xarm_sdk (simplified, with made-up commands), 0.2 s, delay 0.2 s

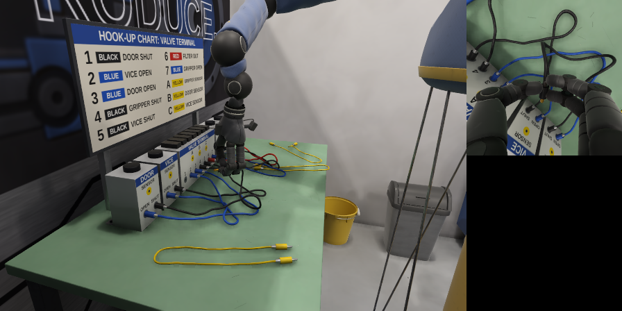R 671 -226 949, 14 -14 -98, -40 90 -18, 5, tips 0 -14 159, 15 12 160, -15 14 160. Base. Camera 673 596 1287, -3 -94 -33, -100 3 0
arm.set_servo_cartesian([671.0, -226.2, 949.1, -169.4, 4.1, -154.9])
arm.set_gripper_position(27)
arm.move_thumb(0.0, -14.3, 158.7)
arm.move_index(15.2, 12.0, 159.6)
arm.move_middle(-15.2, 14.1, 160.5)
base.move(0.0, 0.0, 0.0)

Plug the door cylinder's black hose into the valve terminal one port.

arm.set_servo_cartesian([725.5, -248.7, 926.3, -167.4, 4.1, -190.6])
arm.set_gripper_position(0)
arm.move_thumb(0.0, 6.7, 143.6)
arm.move_index(15.2, -4.5, 149.8)
arm.move_middle(-15.2, -4.8, 149.2)
base.move(0.0, 0.1, 0.0)
